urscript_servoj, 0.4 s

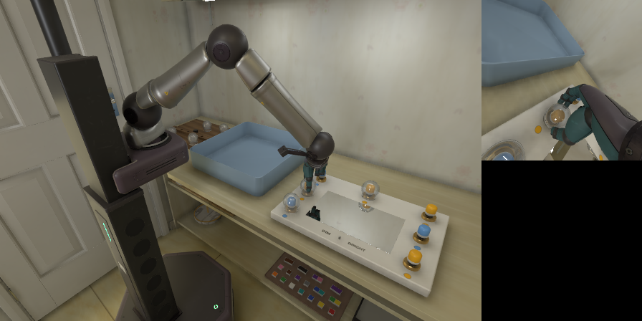R joints 69 60 8 78 40 52 -121, 393 -414 74, 0 0 -100, 88 48 0, 47, tips 14 16 124, 24 78 125, 6 78 125, -10 43 56, -22 42 51. Torso joints 707. Base. Camera -306 -753 606, 63 60 -49, 66 -75 -5
servoj([1.1974, 1.0435, 0.1397, 1.3647, 0.6903, 0.9067, -2.1096])
rq_move(130)
set_thumb([0.014, 0.016, 0.124])
set_index([0.024, 0.078, 0.125])
set_middle([0.006, 0.078, 0.125])
set_ring([-0.010, 0.043, 0.056])
set_little([-0.022, 0.042, 0.051])
set_torso([0.707])
set_base([0.000, 0.000, 0.0000])

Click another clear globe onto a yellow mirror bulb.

servoj([1.2006, 1.0825, 0.1442, 1.3521, 0.6955, 0.8825, -2.1222])
rq_move(169)
set_thumb([0.017, 0.058, 0.110])
set_index([0.021, 0.057, 0.121])
set_middle([0.006, 0.058, 0.119])
set_little([-0.021, 0.042, 0.051])
